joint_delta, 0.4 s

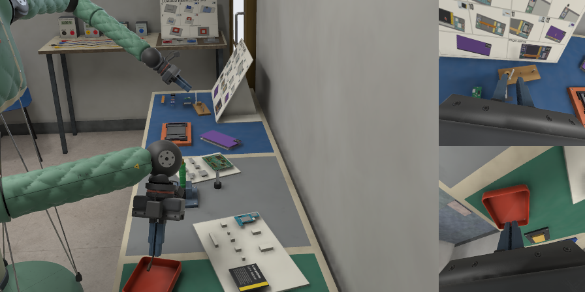R joints 30 56 -34 97 36 -109 118, 717 -603 79, -8 -47 -88, 99 -15 -1, 3. L joints 27 86 -57 114 -156 25 62, 685 562 92, 76 -9 -65, -11 -99 1, 20. Torso joints 779. Base. Camera 903 -1485 743, -4 91 -42, 100 3 -2

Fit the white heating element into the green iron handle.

R498500500498499503499498 L501495500497502502496500 B500500500
